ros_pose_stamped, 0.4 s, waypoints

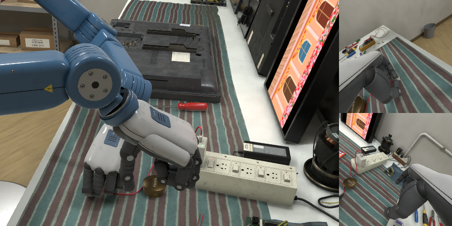R 719 -499 206, -2 8 -100, 98 18 -1, 65, tips 22 8 177, 21 125 178, 9 62 106, -14 57 94, -31 55 85. L 544 -303 -1, -18 3 -98, 12 99 0, 0, tips 25 -51 156, 26 -79 158, 9 -62 105, -14 -57 94, -30 -56 84. Camera 732 -1089 699, -1 87 -50, 100 5 6
right_pose: {position: {x: 0.7192, y: -0.4986, z: 0.2056}, orientation: {x: -0.639, y: -0.768, z: -0.025, w: 0.035}}
right_gripper: {position: 0.0645}
right_thumb: {thumb_x: 0.0215, thumb_y: 0.0077, thumb_z: 0.1769}
right_index: {index_x: 0.0215, index_y: 0.1250, index_z: 0.1781}
right_middle: {middle_x: 0.0086, middle_y: 0.0621, middle_z: 0.1055}
right_ring: {ring_x: -0.0142, ring_y: 0.0569, ring_z: 0.0939}
right_little: {little_x: -0.0306, little_y: 0.0555, little_z: 0.0847}
left_pose: {position: {x: 0.5438, y: -0.3027, z: -0.0008}, orientation: {x: -0.060, y: -0.994, z: -0.008, w: 0.090}}
left_gripper: {position: 0.0000}
left_thumb: {thumb_x: 0.0245, thumb_y: -0.0511, thumb_z: 0.1556}
left_index: {index_x: 0.0264, index_y: -0.0786, index_z: 0.1579}
left_middle: {middle_x: 0.0087, middle_y: -0.0618, middle_z: 0.1055}
left_ring: {ring_x: -0.0137, ring_y: -0.0573, ring_z: 0.0936}
left_little: {little_x: -0.0303, little_y: -0.0558, little_z: 0.0842}

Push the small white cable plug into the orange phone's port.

right_pose: {position: {x: 0.7184, y: -0.4961, z: 0.2055}, orientation: {x: -0.642, y: -0.765, z: -0.025, w: 0.036}}
right_gripper: {position: 0.0648}
right_thumb: {thumb_x: 0.0216, thumb_y: 0.0074, thumb_z: 0.1769}
right_index: {index_x: 0.0215, index_y: 0.1248, index_z: 0.1785}
right_middle: {middle_x: 0.0086, middle_y: 0.0621, middle_z: 0.1060}
right_ring: {ring_x: -0.0143, ring_y: 0.0568, ring_z: 0.0938}
right_little: {little_x: -0.0300, little_y: 0.0547, little_z: 0.0847}
left_pose: {position: {x: 0.5434, y: -0.3021, z: 0.0008}, orientation: {x: -0.060, y: -0.994, z: -0.009, w: 0.090}}
left_gripper: {position: 0.0001}
left_thumb: {thumb_x: 0.0245, thumb_y: -0.0573, thumb_z: 0.1526}
left_index: {index_x: 0.0265, index_y: -0.0740, index_z: 0.1547}
left_middle: {middle_x: 0.0089, middle_y: -0.0620, middle_z: 0.0978}
left_ring: {ring_x: -0.0146, ring_y: -0.0572, ring_z: 0.0875}
left_little: {little_x: -0.0295, little_y: -0.0568, little_z: 0.0793}
